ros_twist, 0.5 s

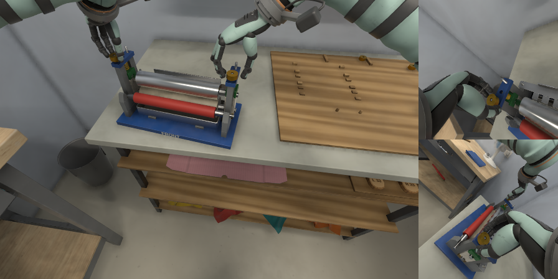R 590 -50 178, -2 -1 -100, 19 98 -2, 30, tips 12 18 105, 18 60 105, 4 61 105. L 667 220 178, 3 0 -100, -65 -76 -2, 30, tips 13 -19 104, 18 -61 105, 3 -61 105. Base. Head 0 34. Camera 233 0 403, 62 0 -78, 0 -100 0

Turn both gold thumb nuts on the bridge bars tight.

right_twist: {linear: {x: 0.000, y: -0.001, z: -0.003}, angular: {x: 0.01, y: -0.01, z: 0.68}}
right_gripper: {position: 0.030}
right_thumb: {thumb_x: 0.000, thumb_y: 0.000, thumb_z: 0.000}
right_index: {index_x: 0.000, index_y: 0.000, index_z: 0.000}
right_middle: {middle_x: 0.000, middle_y: 0.000, middle_z: 0.000}
left_twist: {linear: {x: 0.001, y: 0.001, z: -0.001}, angular: {x: 0.00, y: -0.01, z: 0.66}}
left_gripper: {position: 0.030}
left_thumb: {thumb_x: 0.000, thumb_y: 0.000, thumb_z: 0.000}
left_index: {index_x: 0.000, index_y: 0.000, index_z: 0.000}
left_middle: {middle_x: 0.000, middle_y: 0.000, middle_z: 0.000}
cmd_vel: {linear: {x: 0.000, y: 0.000}, angular: {z: 0.000}}
head: {pan: 0.00, tilt: 0.00}
